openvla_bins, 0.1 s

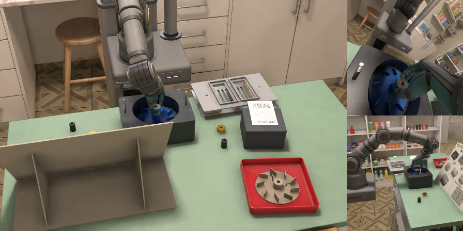R -55 -27 1410, 0 77 63, 37 -59 72, 25, tips 13 19 104, 20 56 105, 6 57 105. Base. Camera 1748, 0 -77 -64

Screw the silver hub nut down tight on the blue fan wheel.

128 129 129 128 128 128 31 128 127 128 128 128 128 128 128 128 128 128 128
